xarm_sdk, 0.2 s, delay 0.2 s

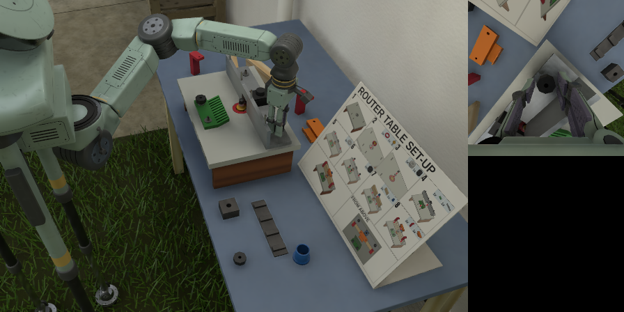R 762 9 167, 0 0 -100, -75 -66 0, 41. Base. Camera 344 -894 1030, 21 67 -71, 96 -29 1
arm.set_servo_cartesian([762.2, 8.7, 167.0, -179.7, 0.1, -48.7])
arm.set_gripper_position(289)
base.move(0.0, 0.0, 0.0)

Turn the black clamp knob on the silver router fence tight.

arm.set_servo_cartesian([762.4, 8.4, 166.3, -179.8, 0.0, 3.5])
base.move(0.2, 0.2, 0.0)
